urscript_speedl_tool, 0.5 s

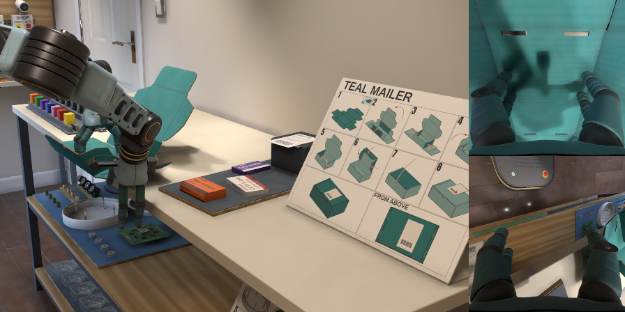R -247 456 1224, -26 88 39, -32 -46 83, 112, tips 19 -66 131, 19 66 131, -19 66 131, -19 -66 131. L -369 440 1551, 0 100 0, 83 0 56, 104, tips 19 60 131, 19 -60 131, -19 -60 131, -19 59 131. Base. Camera 1275, 0 28 96, 100 1 0

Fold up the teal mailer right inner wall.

speedl(in_tool([-0.096, 0.167, -0.086, 0.17, -0.01, -0.34]), a=5) # right
rq_move(0) # right
set_thumb([0.000, 0.000, 0.000]) # right
set_index([0.000, 0.000, 0.000]) # right
set_middle([0.000, 0.000, 0.000]) # right
set_ring([0.000, 0.000, 0.000]) # right
speedl(in_tool([0.000, 0.000, 0.000, 0.00, 0.00, 0.00]), a=5) # left
rq_move(21) # left
set_thumb([-0.002, 0.005, 0.001]) # left
set_index([0.000, -0.006, -0.001]) # left
set_middle([0.000, -0.006, 0.000]) # left
set_ring([0.000, 0.008, -0.001]) # left
set_base([0.000, 0.000, 0.000])
